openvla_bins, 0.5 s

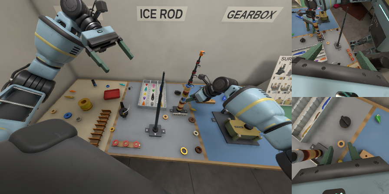R 275 8 616, -35 29 89, 76 -47 45, 46. L -98 -130 359, 63 77 13, -59 58 -55, 110. Base. Head 26 46. Camera 505, 0 -70 -72

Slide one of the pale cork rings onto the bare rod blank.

122 133 145 148 115 140 107 128 128 128 128 128 128 255 128 128 128 128 128
